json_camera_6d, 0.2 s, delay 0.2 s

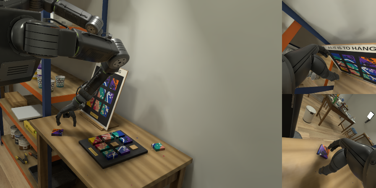R -375 150 1158, -11 94 31, -99 -11 -1, 66, tips 13 0 105, 20 79 106, 5 79 105, -8 34 55, -18 33 50. L -232 -193 1247, -11 94 31, 2 32 -95, 65, tips 12 0 105, 20 -78 105, 5 -78 105, -8 -34 55, -18 -33 50. Base. Camera 607, 11 -94 -31
{"right": {"position": [-0.375, 0.150, 1.158], "rotation": [-0.022, 0.310, -0.951, -0.994, -0.108, -0.013], "gripper": 0.066, "thumb": [0.013, 0.000, 0.105], "index": [0.020, 0.079, 0.106], "middle": [0.005, 0.079, 0.105], "ring": [-0.008, 0.034, 0.055], "little": [-0.018, 0.033, 0.050]}, "left": {"position": [-0.232, -0.193, 1.247], "rotation": [0.993, 0.102, 0.052, 0.017, 0.317, -0.948], "gripper": 0.065, "thumb": [0.012, 0.000, 0.105], "index": [0.020, -0.078, 0.105], "middle": [0.005, -0.078, 0.105], "ring": [-0.008, -0.034, 0.055], "little": [-0.018, -0.033, 0.050]}, "base": [0.000, 0.000, 0.000]}

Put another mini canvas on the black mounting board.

{"right": {"position": [-0.423, 0.163, 1.160], "rotation": [0.123, 0.324, -0.938, -0.986, -0.069, -0.153], "gripper": 0.066, "thumb": [0.013, 0.000, 0.105], "index": [0.020, 0.079, 0.105], "middle": [0.005, 0.079, 0.105], "ring": [-0.008, 0.034, 0.055], "little": [-0.017, 0.033, 0.050]}, "left": {"position": [-0.232, -0.193, 1.247], "rotation": [0.993, 0.102, 0.051, 0.016, 0.318, -0.948], "gripper": 0.065, "thumb": [0.012, 0.000, 0.105], "index": [0.020, -0.078, 0.105], "middle": [0.005, -0.078, 0.105], "ring": [-0.008, -0.034, 0.054], "little": [-0.018, -0.033, 0.050]}, "base": [0.000, 0.000, 0.000]}
